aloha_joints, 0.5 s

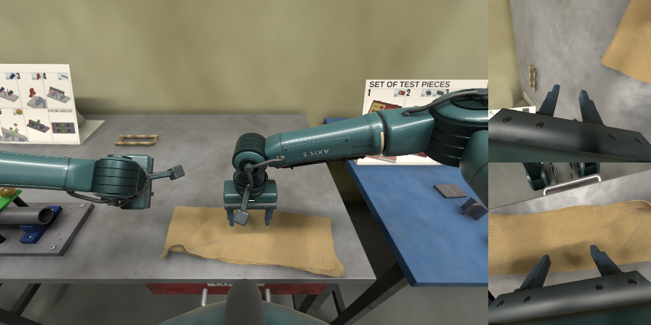R joints 93 15 -108 99 -90 73 -99, 410 -13 883, 0 0 -100, -2 100 0, 76. L joints 104 51 -124 126 -140 72 2, 483 243 932, 63 19 -75, -77 1 -64, 38. Torso joints 397. Base. Head 0 41. Camera 113 0 1332, 75 0 -66, 0 -100 0
[1.811, 0.898, -2.158, 2.194, -2.447, 1.261, 0.043, 0.35, 1.622, 0.270, -1.887, 1.721, -1.566, 1.268, -1.719, 0.69, 0.397, 0.000, 0.000, 0.000, 0.001, 0.722]

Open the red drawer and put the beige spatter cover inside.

[1.811, 0.898, -2.158, 2.194, -2.447, 1.261, 0.043, 0.35, 1.582, 0.265, -1.916, 1.725, -1.615, 1.233, -1.586, 0.69, 0.397, 0.000, 0.000, 0.000, 0.000, 0.722]
